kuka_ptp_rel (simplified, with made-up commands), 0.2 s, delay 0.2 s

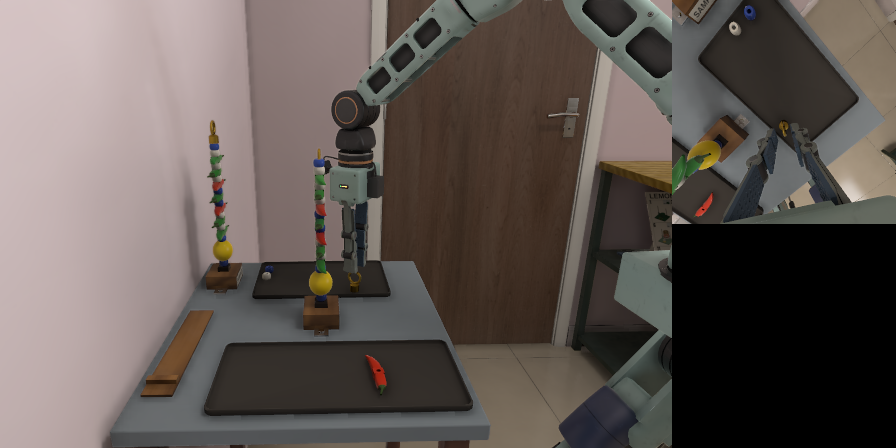R joints 34 41 -4 89 3 50 -5, 469 -330 832, 0 0 -100, -56 -83 0, 25. Torso joints 286. Camera 598 501 1170, -10 -95 -30, -99 11 0

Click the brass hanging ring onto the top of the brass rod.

PTP_REL {A1 0.04, A2 1.25, A3 0.06, A4 0.11, A5 0.10, A6 -1.38, A7 -0.07}
